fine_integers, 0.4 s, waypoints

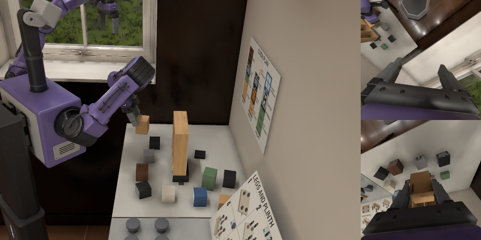R 429 -118 228, 23 -32 -92, 80 60 0, 56. L 526 201 565, 0 0 -100, 0 100 0, 94. Base. Camera -460 -1190 1069, 64 57 -51, 69 -72 5
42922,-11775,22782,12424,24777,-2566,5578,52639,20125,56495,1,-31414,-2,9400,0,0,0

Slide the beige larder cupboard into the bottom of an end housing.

49261,-18151,12131,12125,24893,-2435,4577,52615,20156,56502,2,-31415,-3,9400,-12,0,3
